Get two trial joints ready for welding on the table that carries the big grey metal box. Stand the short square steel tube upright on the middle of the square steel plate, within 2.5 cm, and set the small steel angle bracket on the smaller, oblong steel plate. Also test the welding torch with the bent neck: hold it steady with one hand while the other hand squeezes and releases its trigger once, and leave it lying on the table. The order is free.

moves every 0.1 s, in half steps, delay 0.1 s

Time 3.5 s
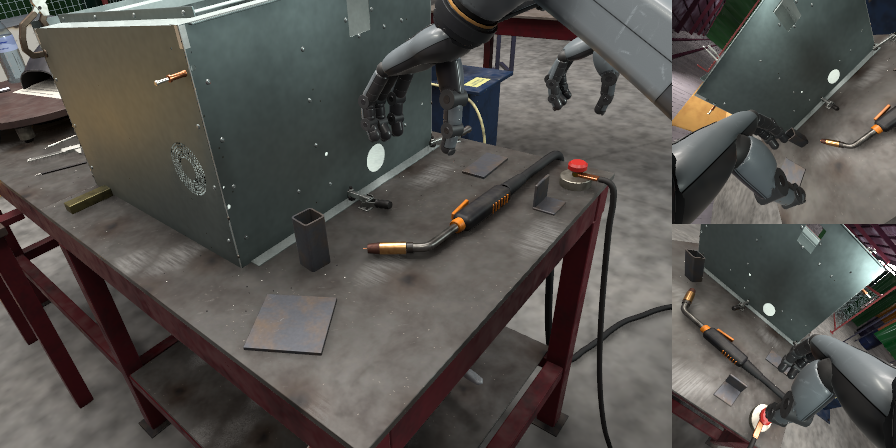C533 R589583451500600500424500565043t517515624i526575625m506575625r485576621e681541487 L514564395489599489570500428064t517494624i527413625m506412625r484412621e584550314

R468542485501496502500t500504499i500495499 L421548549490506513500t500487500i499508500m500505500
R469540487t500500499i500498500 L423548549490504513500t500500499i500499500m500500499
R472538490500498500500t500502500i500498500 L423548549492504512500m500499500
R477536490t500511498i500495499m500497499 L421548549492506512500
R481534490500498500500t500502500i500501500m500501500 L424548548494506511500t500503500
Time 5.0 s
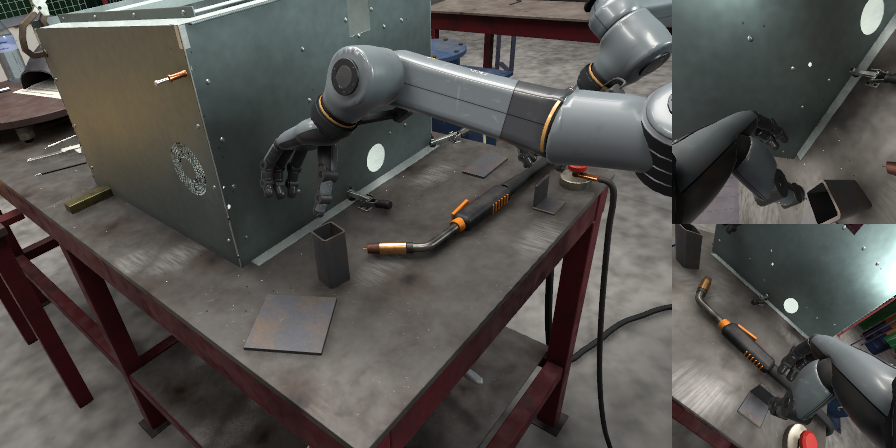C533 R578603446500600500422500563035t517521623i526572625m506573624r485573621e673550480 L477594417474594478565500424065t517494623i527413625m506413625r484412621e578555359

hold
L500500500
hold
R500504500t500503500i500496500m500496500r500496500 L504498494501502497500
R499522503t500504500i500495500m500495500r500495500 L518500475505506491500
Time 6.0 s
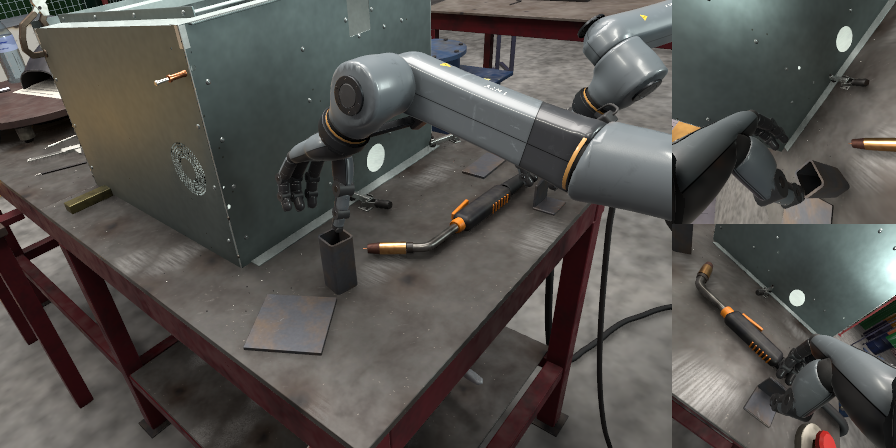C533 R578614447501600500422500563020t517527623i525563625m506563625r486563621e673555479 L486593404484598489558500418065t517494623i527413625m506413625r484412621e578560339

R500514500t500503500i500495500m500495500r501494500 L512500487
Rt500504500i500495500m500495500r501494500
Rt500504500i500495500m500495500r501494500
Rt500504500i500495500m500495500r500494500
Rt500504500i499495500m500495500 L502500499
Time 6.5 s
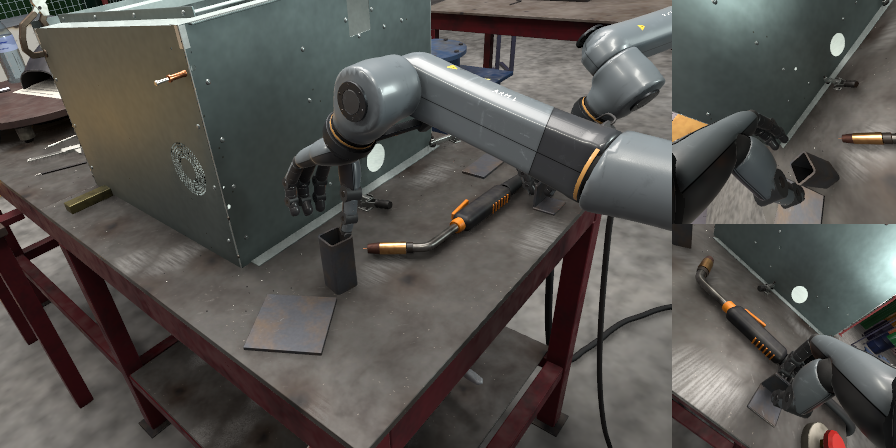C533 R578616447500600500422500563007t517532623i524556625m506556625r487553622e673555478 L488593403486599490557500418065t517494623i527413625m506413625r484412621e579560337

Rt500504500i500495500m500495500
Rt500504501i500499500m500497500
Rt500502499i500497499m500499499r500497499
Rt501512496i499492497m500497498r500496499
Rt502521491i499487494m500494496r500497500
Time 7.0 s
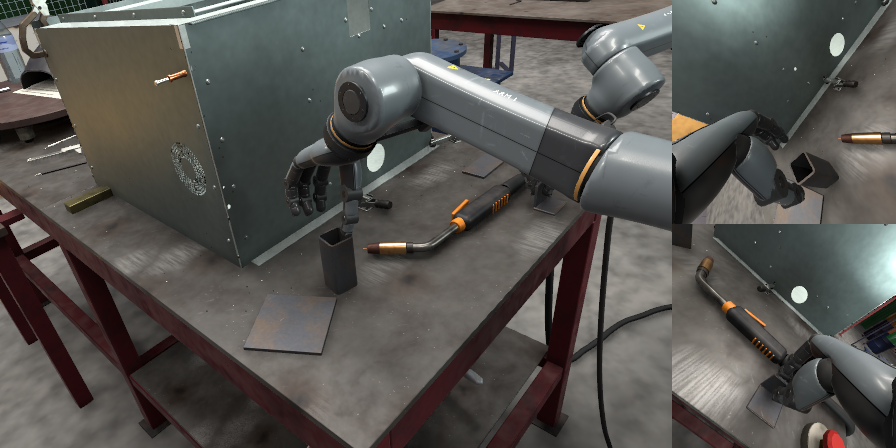C533 R578616447500600500422500563002t517534624i524553625m506553625r487550621e673555478 L488594403486599490557500418065t517494623i527413625m506413625r484412621e579560336

Rt503525489i499485493m500493496r500497498
Rt503524490r500496498
R500492500t503524490i499484493m500493497 L500500500t500495500i500504500m500504500r500504500
R501470502r500497499 L501506497t500494500i499505500m500505500r500505500
R500448504 L500514496i499505500m500505500r500505500
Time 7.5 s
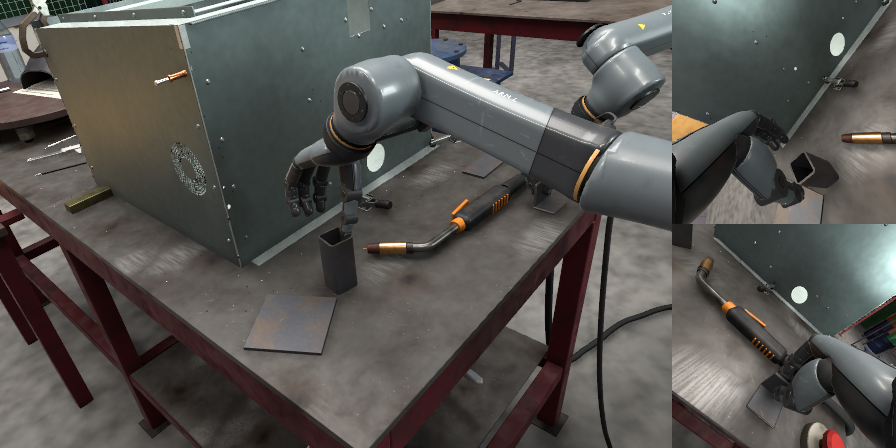C533 R578614447500600500422500563000t517536623i524552625m506551624r487549621e673554479 L488594403486599490557500418058t517490623i527416625m506416625r484416621e579560336

R493434516 L502518495t500495500i500505500m500505500r500505500
R486434534e503478507 L502520495t500496500i500505500m500505500r500505500
R475454560 L500522496t500496500i500505500m500505500r500505500
R467478578 L501524497t500496500i500505500m500505500r500505500e503504492
R462492589 L502524499t500496500i500505500m500505500r500505500
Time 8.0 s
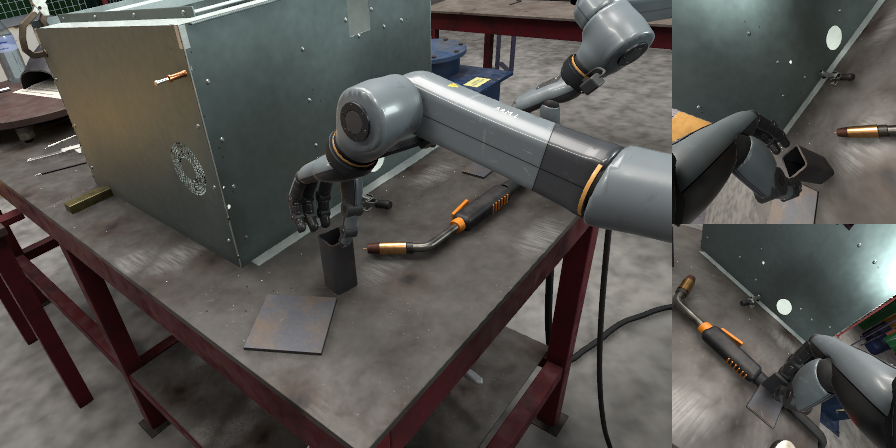C533 R573601459501600500422500563000t517536623i524552625m506551624r487549621e674549481 L488600401486599490557500418044t517484623i526423625m506423625r485423621e580562335

R462498589 L501520497t500496500i500505500m500505500r500505500
R464500588501498502500 L501520497t500496500i500499500m500501500r500505500
R465502585 L499520498t500496500i500499500m500499500r500505500
R467506578 L500518500t500495499i500504499m500502499r500505500
R471514566 L502516499t501486497i499511498m500506498
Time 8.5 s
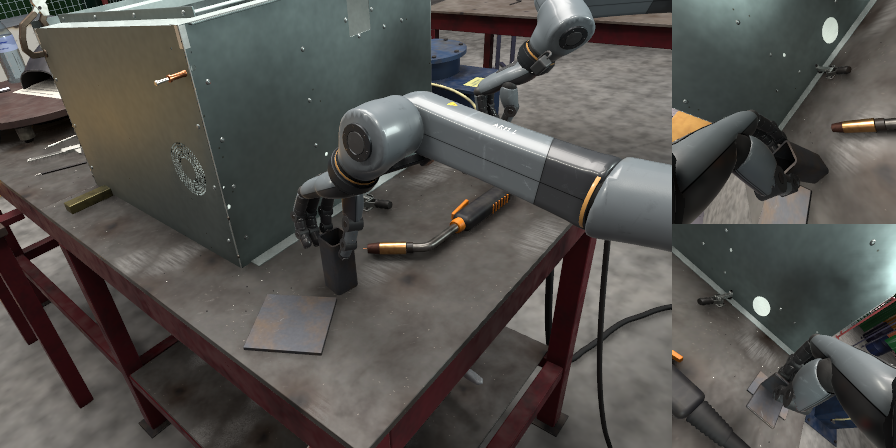C533 R563601483500600500422500562000t517536623i524552625m506551624r487549621e671549478 L488605401486599490557500418038t517480623i526425625m506426625r485431621e580564335

R479524549 L502514499t502478494i499515497m500509498
R486534534 L502514499t502477494i499515497
R491536515 L500518500t503477494i499515497m500509498r500501500
R494530502 L500522500
R496516501500500500500
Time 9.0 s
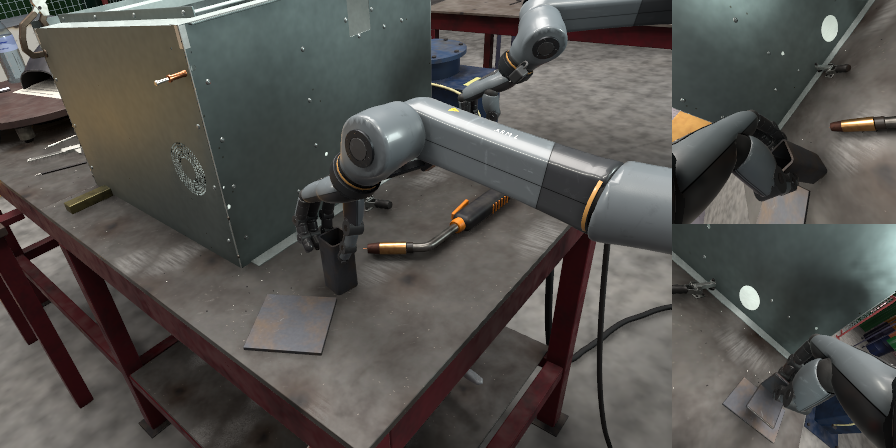C533 R560609491500600500422500562000t517536623i524552625m506551624r487549621e668552474 L488606401485598490557501418034t516478623i526427624m506427624r486433621e580565335

hold
R497502499
hold
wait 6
R496502501
R494504502
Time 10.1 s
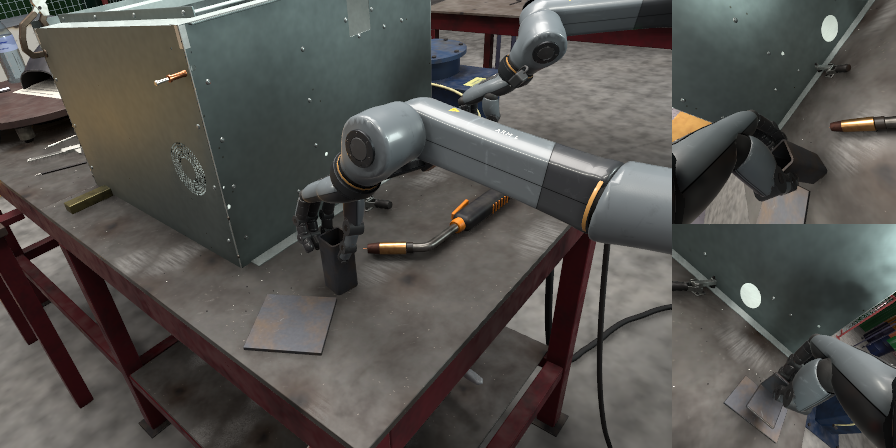C533 R560609491500600500422500562000t517536623i524552625m506551624r487549621e668552474 L488606401485598490557501418034t516478623i526427624m506427624r486434621e580565335

R494504500
hold
hold
L495498493499500498500
L490478487499496498500
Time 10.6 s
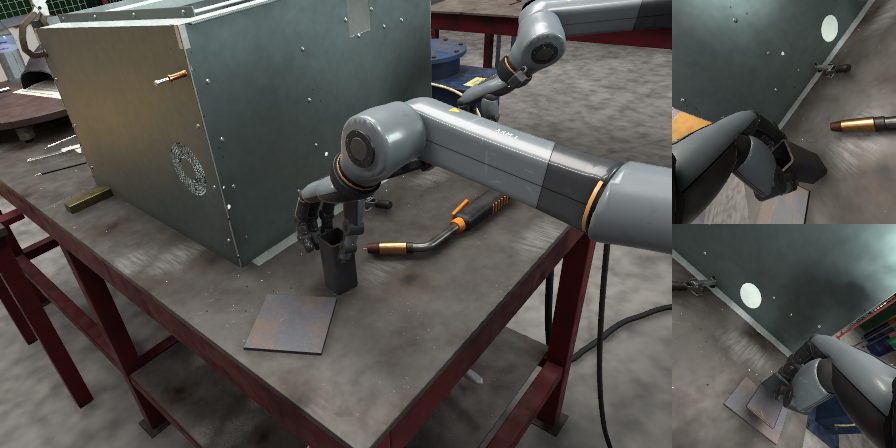C533 R560610491500600500422500562000t517536623i524552625m506551624r487549621e668552473 L488606401485598490557501418034t516478623i526427624m506427624r486434621e580564335

L473468470500484500500
R502496499 L460466456500472500500
L457478446500466500500
L456490449500466500500
L457496453500470500500
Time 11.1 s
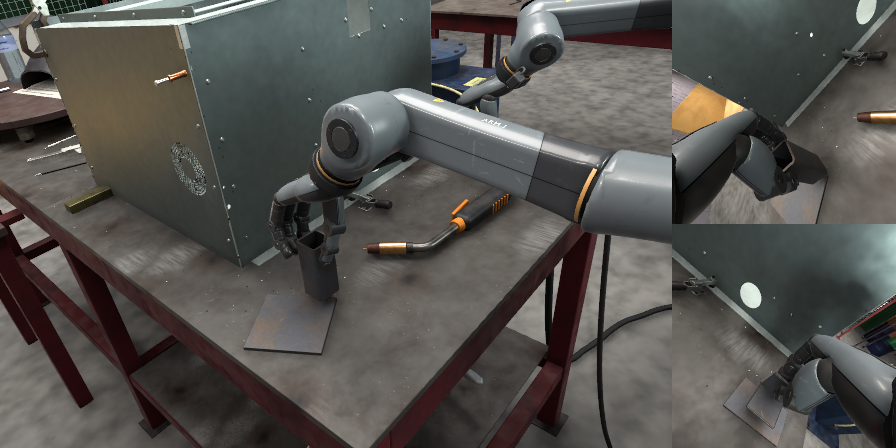C533 R559610491500600500422500562000t517536623i524552625m506551624r487549621e668552473 L479601391489599487574499432034t517478623i526427624m506427624r486434621e579561338

L461496457498478501500
L471500466
R502498499 L481504475499496503500
L490502487
L497498497500500500500
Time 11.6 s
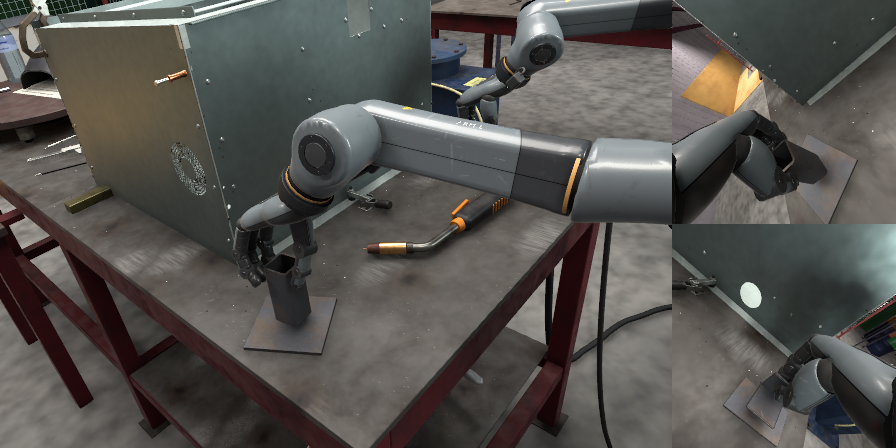C533 R559610491500600500422500562000t517536623i524552625m506551624r487549621e668552473 L470602381491599485582499443034t517478623i526427624m506427624r486434621e578558343

hold
hold
hold
hold
L502496499t504476494
L502494499
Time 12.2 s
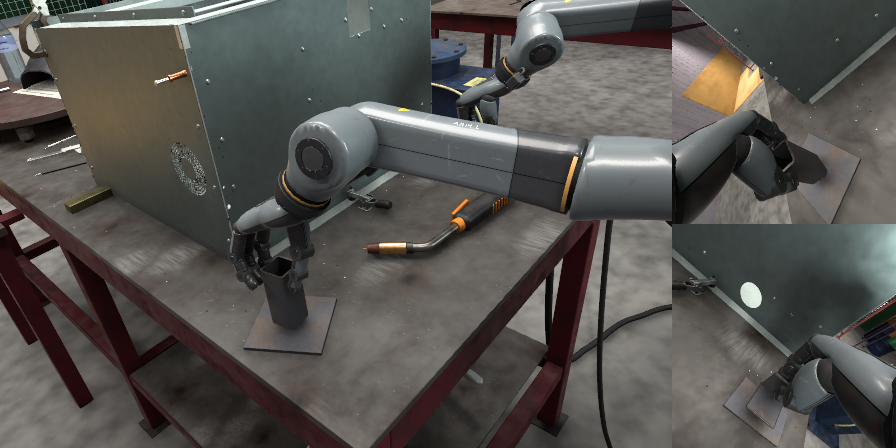C533 R559610491500600500422500562000t517536623i524552625m506551624r487549621e668552473 L470602381492599485582499443034t517478623i526427624m506427624r486434621e578558344

hold
hold
hold
R502508499500498500500 L503502501501500502500
R504518499 L504508500
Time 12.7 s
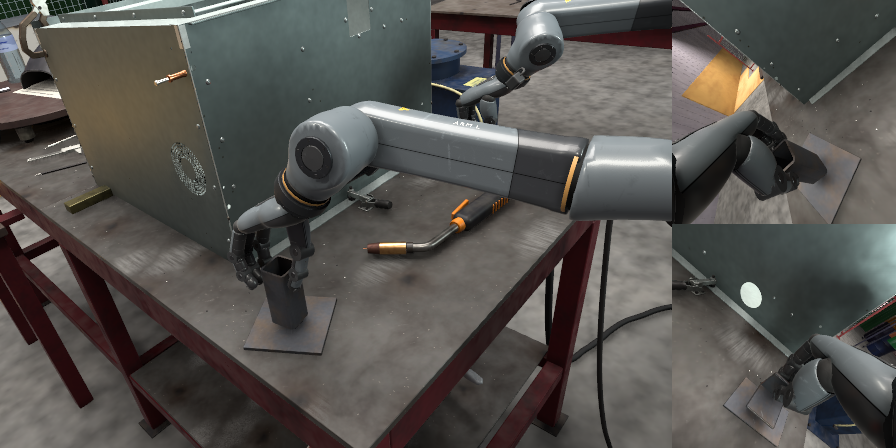C533 R559611491500600500421500562000t517536623i524552625m506551624r487549621e668553473 L470602381491599486582499443034t517478623i526427625m506427624r486434621e578558343

R504520499500498500500 L504508499501500502500
R501516497 L502504499
R502510499500498500500 L502504499501500502500
R503506501
R501506502 L502502499
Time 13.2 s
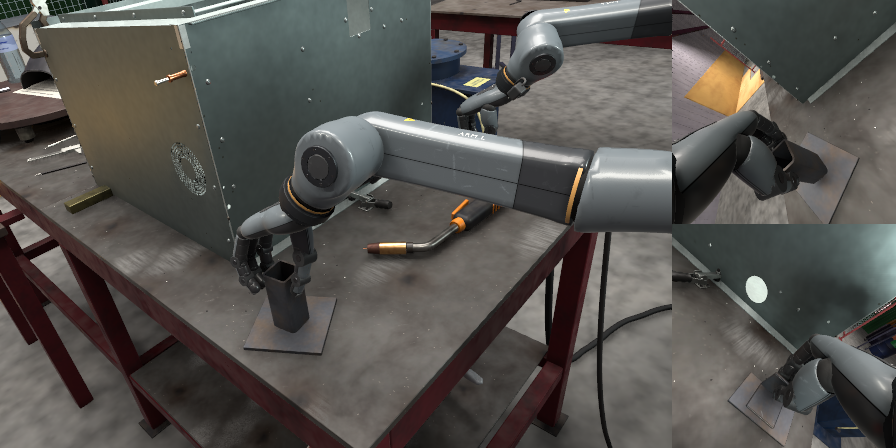C533 R559615491500600500420500560000t517536623i524552625m506551624r487549621e668555473 L471604381490598486582501443034t517478623i526427625m506427624r486434621e578560342

hold
hold
Rt502519493i499488495m500496498 Lt502482496i499512498m500507499
Rt501506498i500496498m500499499r500499500 Lt501494499i500504500m500502500
R503504501t500499500i500501500m500501500r500501500 L500500500t500501500i500499500m500499500r500499500
Rt500499500i500501500m500501500r500502500 Lt500501500r500498500
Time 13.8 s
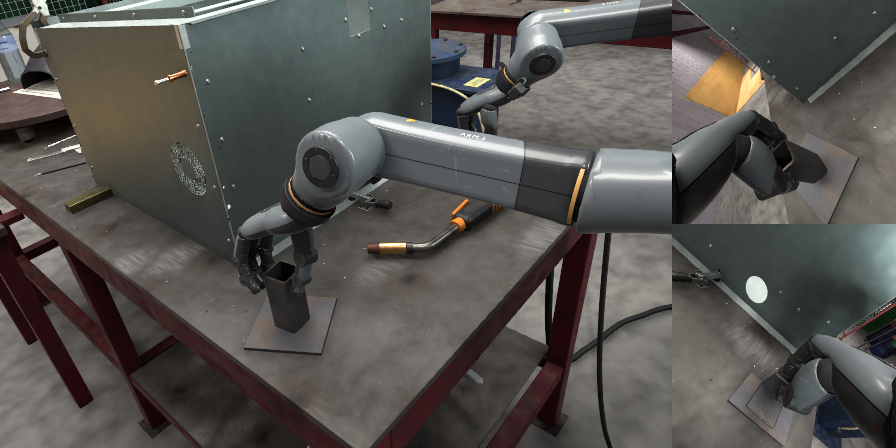C533 R559615491500600500420500560001t517535623i524553625m506552624r487549621e668555473 L471604381490598486582501443036t517478623i526426625m506426625r486434621e578560341

R500502500t500499500i500502500m500502500r500503500 L500500500t500502500i500499500m500498500r500497500
R500498500t500498500i500502500m500503500r500503500 L500494500t500502500i500498500m500498500r500497500
R500490500t500495500i501507500m500507500r499507500 L500476500t500506500i501494500m500495500r499493500
R500480500t500489500i501513500m500513500r499513500 L503454501t500511500i501489500m500490500r499487500
R500468500t500485500i502516500m500517500r498517500 L509432505500502500500t500515500i501486500m500486500r499485501
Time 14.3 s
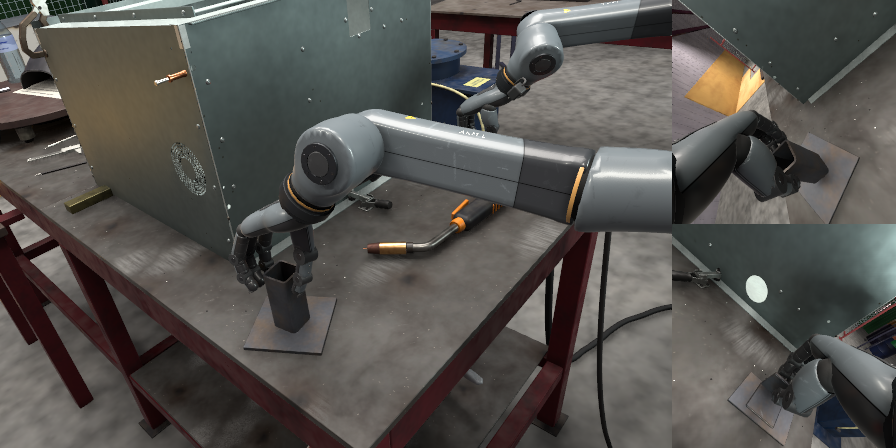C533 R559614491500600500420500560008t517532623i524557625m506556624r487553621e668554473 L471602381490598486582501443043t517482623i526422625m506423625r485429621e578559341

R500462500t500483500i502518500m500518500r498517500 L515424511501504497500t500513500i501489500m500488500r499484500
R499456496t500483500i502517500m500517500r498518500 L540444529503510497500r499489499e501486465
R500454489498500501500t500486500i501514500m500515500r499513501 L563474550504514494500
R503456475497498503500t500493500r499512500 L577500557504516494500
R506466461495496504500t500498500 L579512561506518493500r500499500
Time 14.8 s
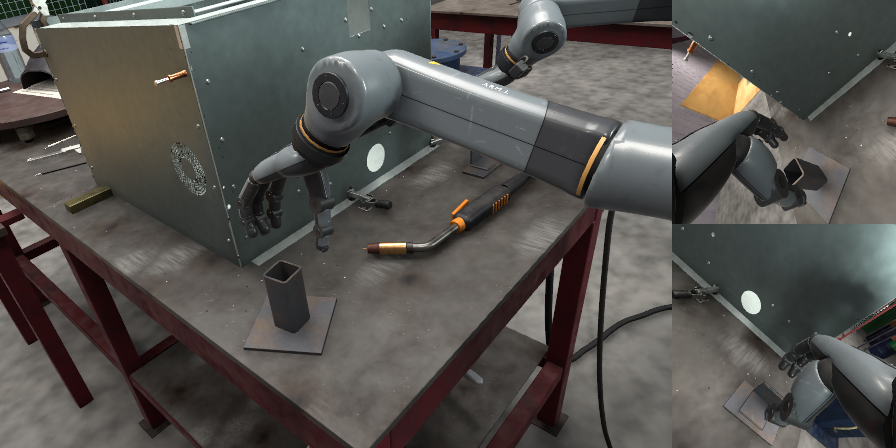C533 R559603489499600499420500560061t517507624i527584625m506584624r484581622e669549476 L481587389491599489577500436074t517499623i528408625m506408625r483408621e579557331

R507482452493494505500e517508515 L579518561505520491500
R509494447491494504500 L579518561507522491500
R509500447491494504500 L579518561507522491500
R509500447491492506500 L579518561507522491500
R509502447491492506500 L579516561507522491500
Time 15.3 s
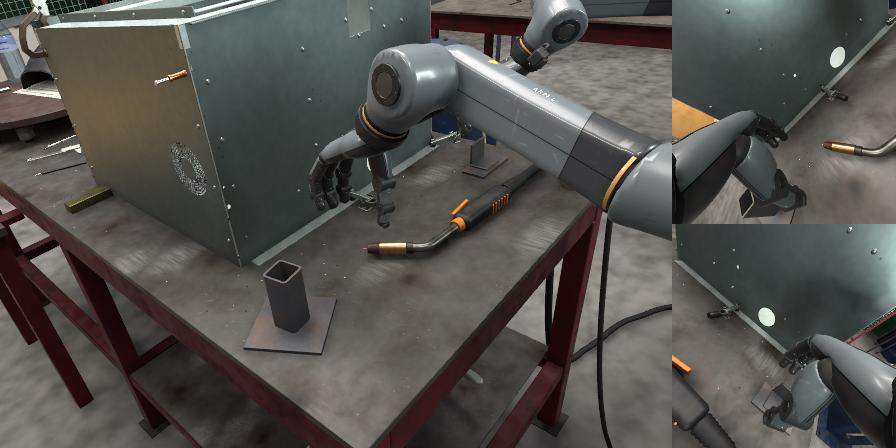C533 R561599475495600492417500556064t517506624i527586625m506587624r484587621e673551479 L503592406496600495563499423074t517499623i528408625m506408625r483407621e581563326

R509502449491494506500 L579516561505520491500
R508502449491494506500 L579516561506520493500
R507504452493496503500 L579518561506518493500e505516502
R504506457494496502500 L578516559506516493500
R503510460496496501500 L576516560504514494500
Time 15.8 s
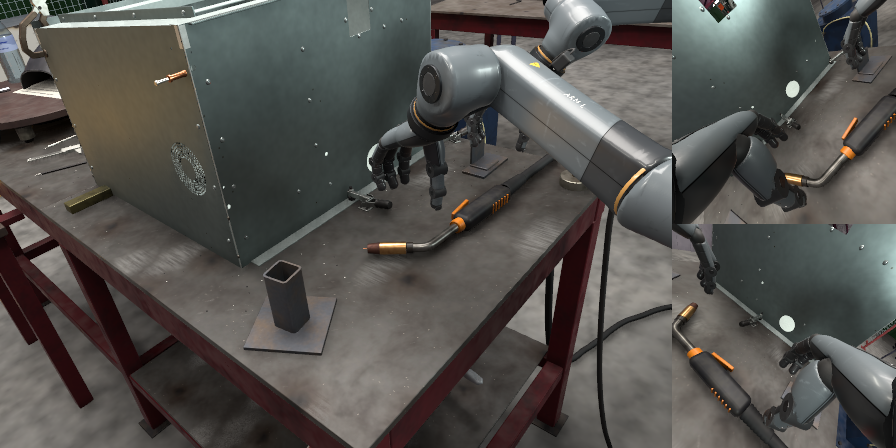C533 R563600461491598485414500551064t517506624i527586625m506587624r484587621e675554480 L525596422502600501548500412074t517499623i528408625m506408625r483407621e583568327

R500516468496498501500 L573518557502510495500
R497520476498500501500 L566520551501506497500
R495520483 L551528542
R494518485 L539532532
R494518490 L527532524502500499500
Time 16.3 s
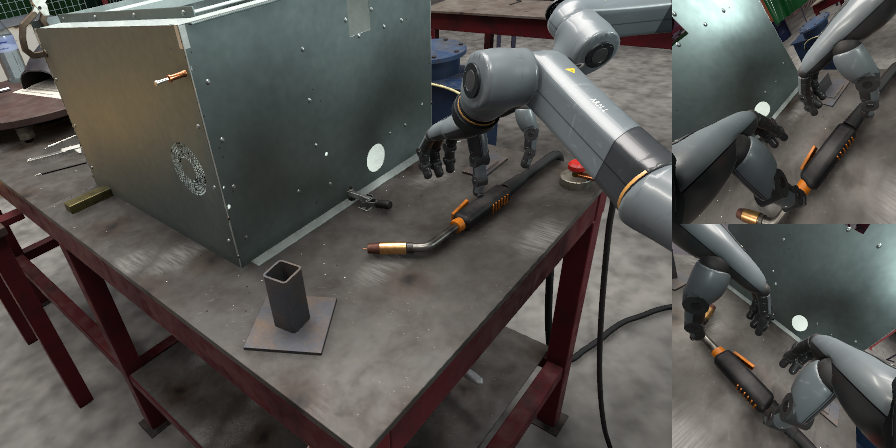C533 R562605454490598483414500550064t517506624i527586625m506587624r484587621e673556478 L542602436504600502542500409074t517499623i528408625m506408625r483407621e584573332

R496514495 L515528516
R499508498 L507518506
L503506501
hold
hold
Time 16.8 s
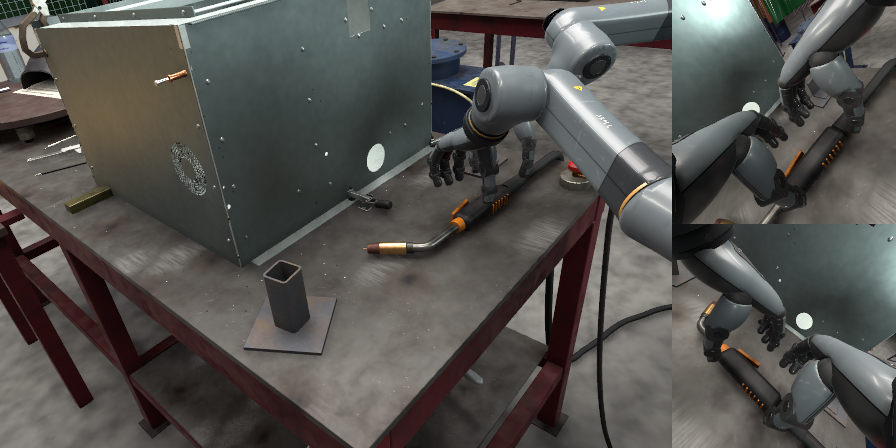C533 R561607453490598483414500550064t517506624i527586625m506587624r484587621e672557477 L545607439505600503542500409074t517499623i528408625m506408625r483407621e585575333

hold
hold
R502498499
R502496499 L498500501
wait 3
R501520502t500506500i500496500m500495500r500495500 L502520499t500496500i500504500m500504500r500504500
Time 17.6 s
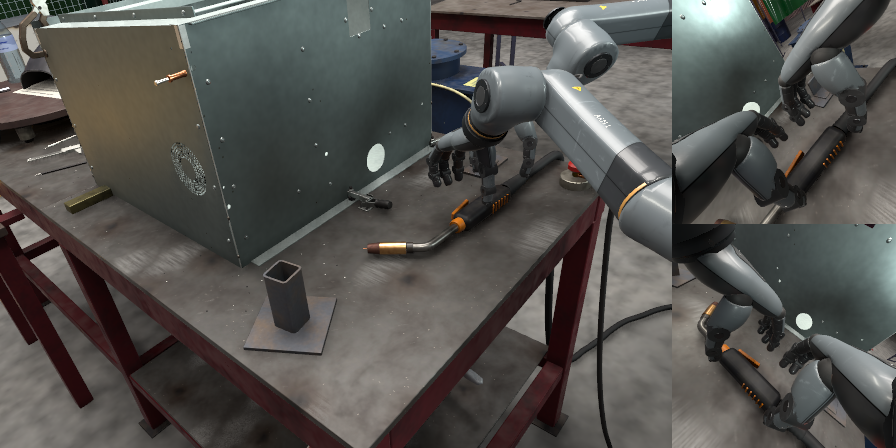C533 R562607453490598483414500550064t517506624i527586625m506587624r484587621e673557477 L545608439505600503542501409074t517499623i528408625m506408625r483407621e585575333

R501540502 L503540501
R500548500t500506500i500496500m500495500r500495500 L500548500
R500544500t500505500i500495500m500495500r500495500 L500544500t500492500i500503500
R501532502i500495500m500495500r500495500 L500534500t500499500i500501500r500501500
R502522499t499504500i500495500m500495500r500495500 L500522500
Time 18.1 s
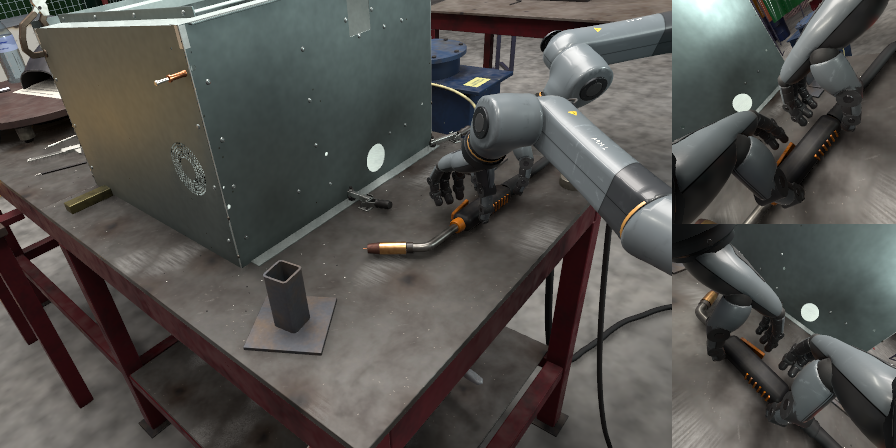C533 R562617453490598483414500550048t517514624i526579625m506579624r485579621e673561476 L545618439505600503542500409063t517492624i527413625m506412625r484411621e587579333

R502512499t499504500i499495500m500495500r500495500 L502512499
R500504500t500504500i499495500m500495500r500495500
Rt500504500i499494500m500496500r500495500 L500500500
Rt500499500i499494500m500496500r500495500
Ri500499500m500496500r500495500
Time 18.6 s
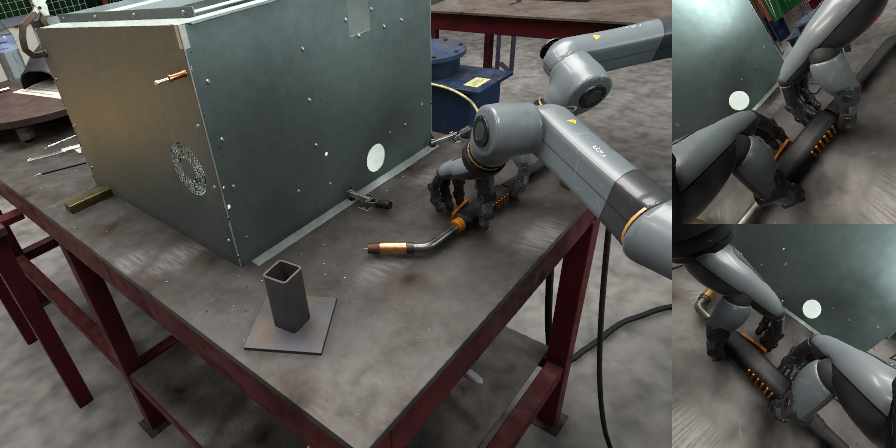C533 R562619453490598483414500550038t517518624i526573625m506572624r485571621e673562476 L545620439505600503542501409065t517494623i527413625m506412625r484412621e587580333

Rm500496500r500495500
Rm500496500r500495500
Rm500496500r500495500
Rm500496500r500495500
Rt500502500i500498499m500501500r500497500
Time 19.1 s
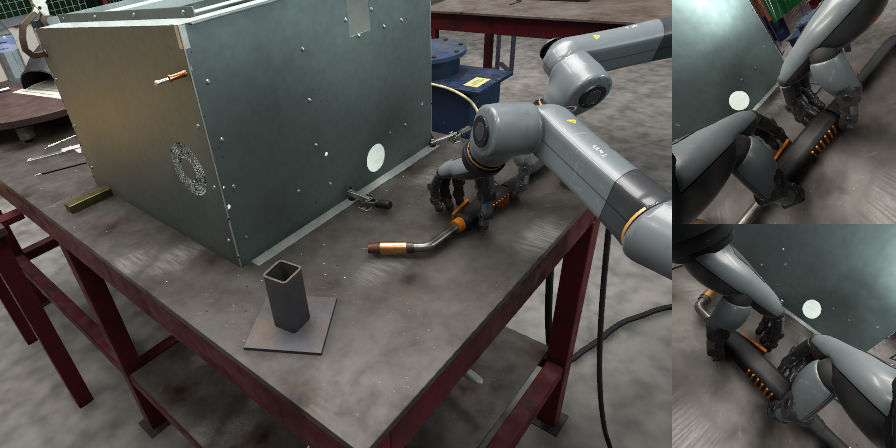C533 R562619453490598483414500550037t516516624i526573625m506566625r486563621e673562476 L545620439505600503542501409065t517494623i527413625m506412625r484412621e587580333

Rt501512498i499493498m500498499r500501500
Rt501519497i499490498m500496499
Rt502525495i499487497m500494498r500501500
Rt502526493i499485496m500493497
Rt503528492i499482495m500491496
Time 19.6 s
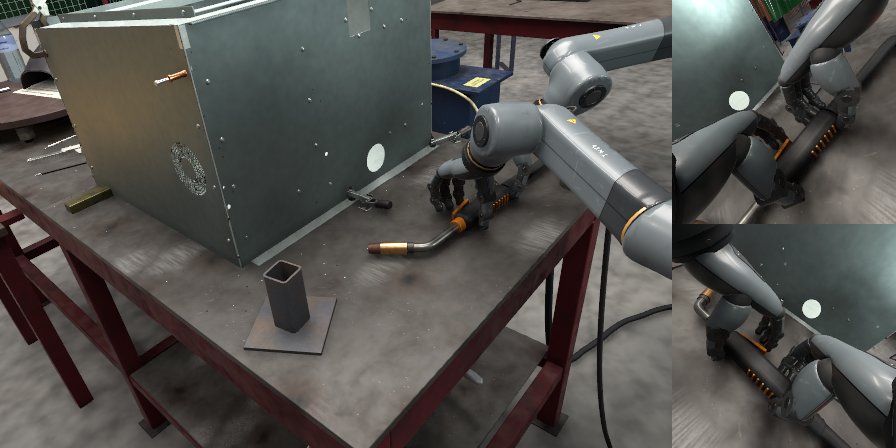C533 R562619453490598483414500551032t516520623i526571624m506567624r486564621e673562476 L545620439505600503542501409065t517494623i527413625m506412625r484412621e587580333

Rt503530491i498481495 Lt500496500i500503500m500504500r500504500
Lt500495500i500504500m500505500r500505500
Lt500495500m500505500r500505500
Lt500495500i500504500m500505500r500505500
Lt500496500i500504500m500505500r500505500
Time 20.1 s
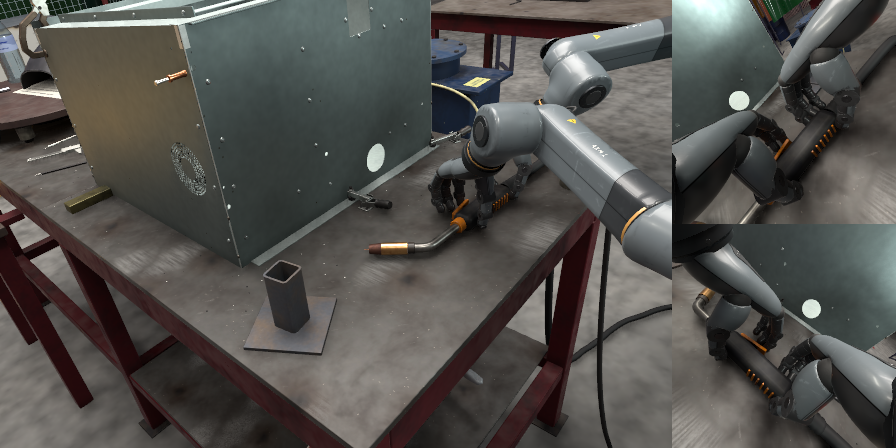C533 R562619453490598483414500551031t516521623i526571625m506567624r486563621e673562476 L545620439505600503542501409056t517489623i527416625m506418625r484418621e587580333

Lt500501500i500499500m500506500r500505500
Lm500506500r500505500
Lm500506500r500505500
Lm500506500r500505500
Lm500506500r500505500
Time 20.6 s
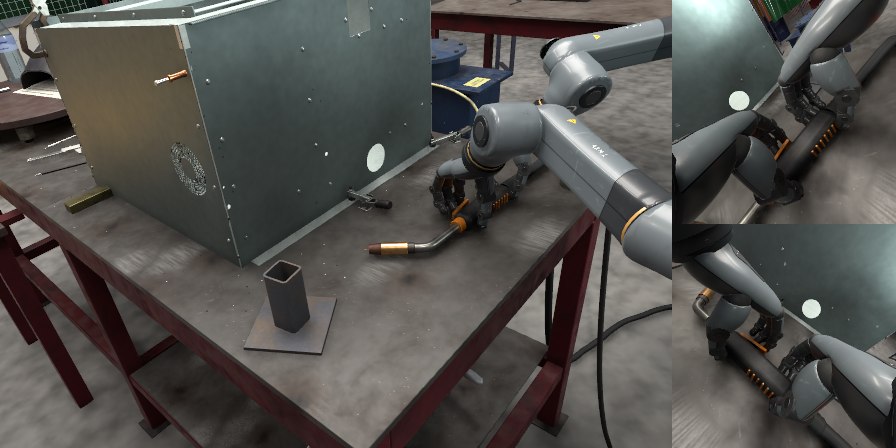C533 R562619453490598483414500551031t516521623i526571625m506567624r486563621e673562476 L545620439505600503542501409053t517490624i527416625m506427625r485426621e587580333

Lm500506500r500505500
Lt500492500i500503500m500502499r500500501
Lt501480498i499509499m500504498r500498500
Lt501470495i499515499m500507497r500498500
Lt501470494i499513498m500508497
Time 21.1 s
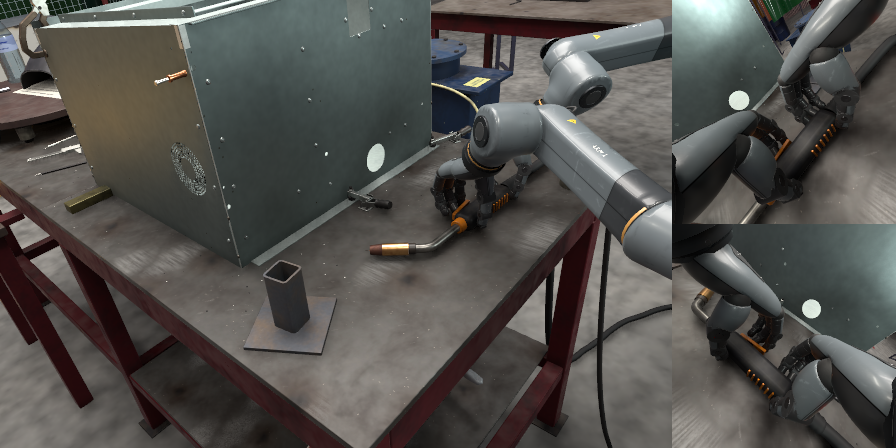C533 R562619453490598483414500551031t516521623i526572625m506567624r486563621e673562476 L545620439505600502542500409043t517485623i526422625m506430625r485427621e587580333

Lt502470493i499514498m500514496r500502500
Lt503471493m500515496r500505500
hold
hold
L500498500t502480497i499508499m500509498
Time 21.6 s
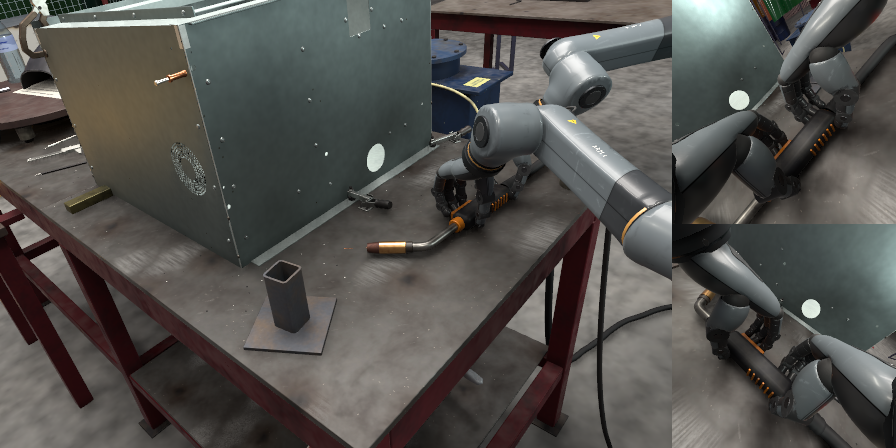C533 R562619453490598483414500551032t517521623i526572625m506567624r486563621e673562476 L545620439505600503542500409040t516484624i526424625m506431625r486432621e587580333

L500496500t500495500i500502500m500502500r500499500
Lt500501500i500499500m500499500r500497500
Lt500501500i500499500m500499500r500496500
Lt500501499i500498499m500498499r500496500
Lt499501500i500499500m500498500r500497500
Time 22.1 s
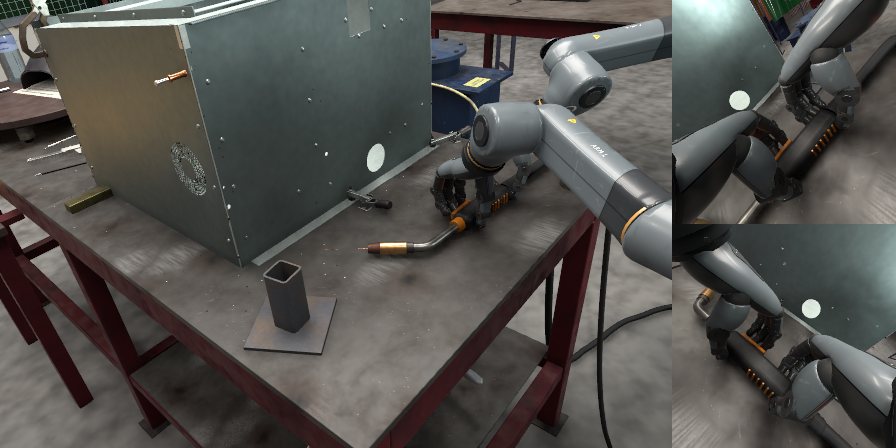C533 R562619453490598483414500551031t516521623i526572625m506567624r486563621e673562476 L545620439504600503542500409047t517488624i527420625m506428625r485428621e587580333

Lt499504500i501495500m500490499r499491500
Lt499509500i501489500m500483499r499486500
Lt500511499i501487499r499486500
L500500500t500505500i501493500m500492500
Lt501500500i500501500
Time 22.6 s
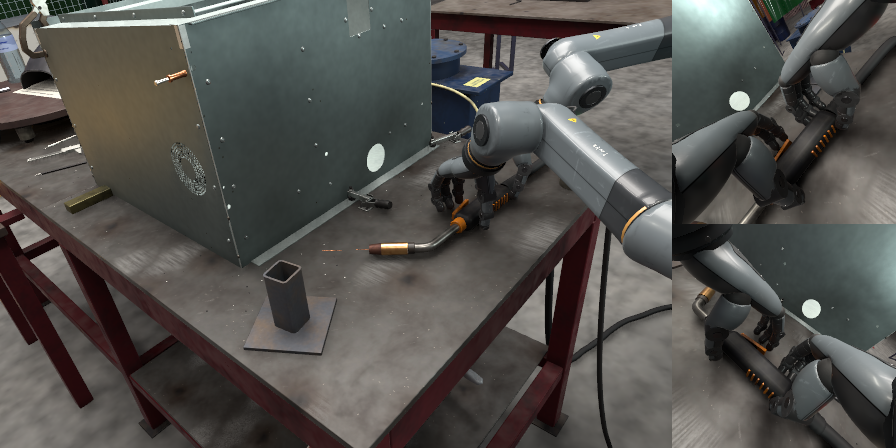C533 R562619453490598483414500551031t516521623i526572625m506567624r486563621e673562476 L545620439504600503542501409073t516498623i528406624m506411624r484412621e587580333

Li500505500
Rt502522494i499485496m500492497 Lt500498500
Rt501508499i500495499m500497499
R501498497t500499500i500501500m500501500r500501500 L500498500t500499500
R501496497t500499500i500501500m500501500r500502500
Rt500499500i500502500m500502500r500503500
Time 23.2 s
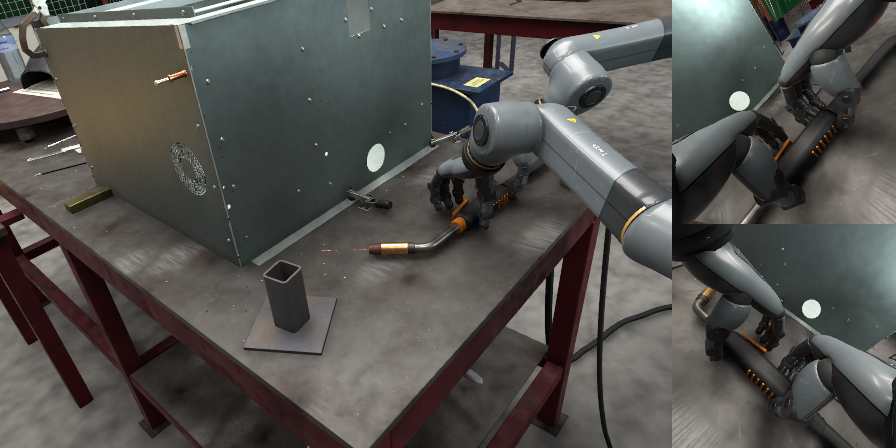C533 R562619453490598483414500551035t516519624i526573625m506568624r486564621e673562476 L545619439504600503542501409069t517496623i527411624m506411625r484411621e587580333

Rt500499500i500502500m500502500r500503500 L501498497
R500494500t500496500i500505500m500507500r499507500e502506499 L501494497
R501478502t501491500i501510500m500513500r499512500 L500478500
R501462504t501488500i501514500m500516500r498518500 L501458502
R504440505t500489500i501512500m500514500r499514500 L501438497
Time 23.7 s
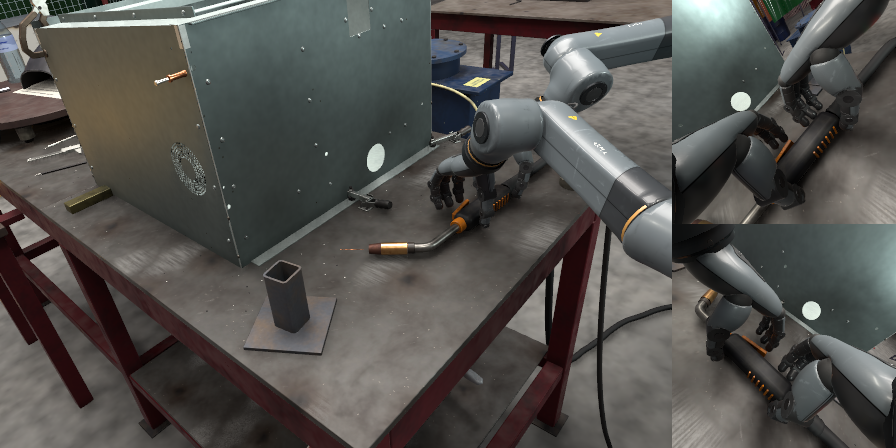C533 R562616453490598483414500550051t517512624i527582625m506579625r485575621e673560476 L545616439505600503542501409068t517496623i527411624m506411625r484411621e586578333

R512426504t500493500i501506500r499512500 L500424489
R524420505i500501500 L497420477
R533424508 L497424467
R538434508 L496432463e492464471
R537444507 L496444463
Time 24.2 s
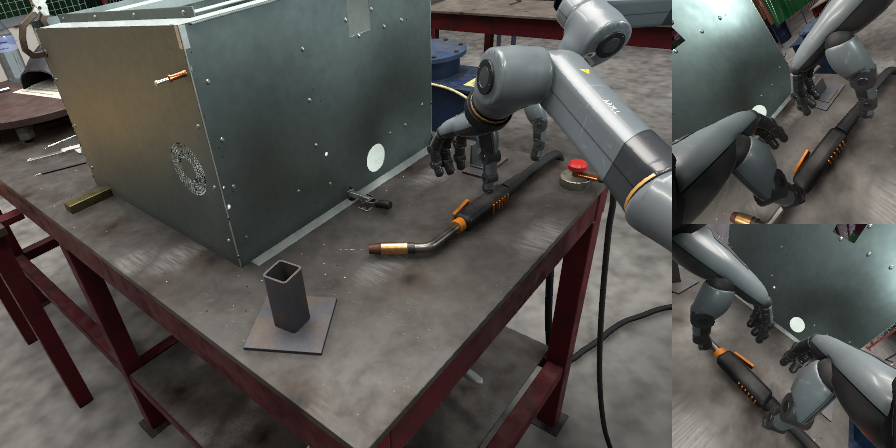C533 R566598454490598484414499550070t517503624i527590625m506590625r484590621e677553482 L545598434504600503542501409068t517496623i527411624m506411625r484411621e584572329

R531456507 L498454468
R524464505 L498466475
R514480503 L498480486
hold
hold
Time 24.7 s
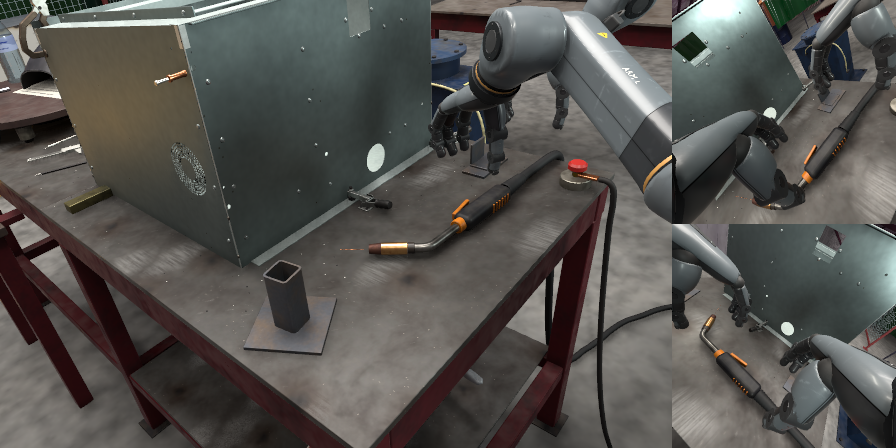C533 R574587455490598483414500550070t517503624i527590625m506590625r484590621e682548487 L544587427504600503542501409068t517496623i527411624m506411625r484411621e583566323

hold
hold
hold
hold
hold
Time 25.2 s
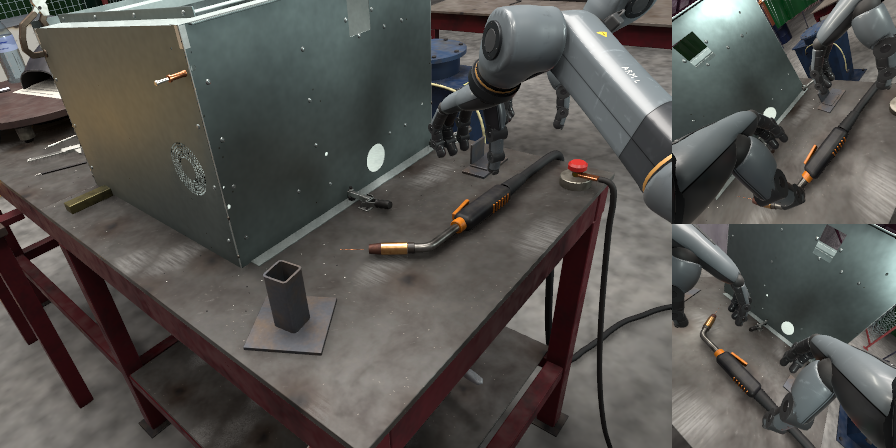C533 R574587455490598483414500550070t517503624i527590625m506590625r484590621e682548487 L544587427504600503542501409068t517496623i527411624m506411625r484411621e583566324

hold
hold
hold
hold
hold
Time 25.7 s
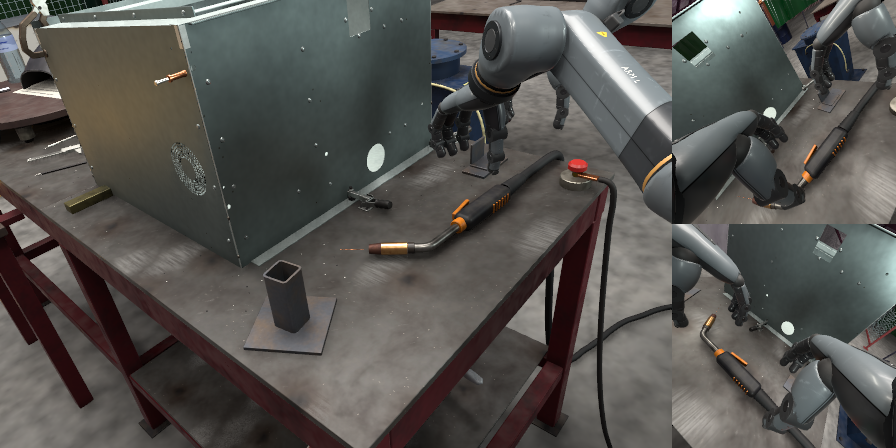C533 R574587456490598483414500550070t517503624i527590625m506590625r484590621e682548487 L544587427504600503542501409068t517496623i527411624m506411625r484411621e583566324

done
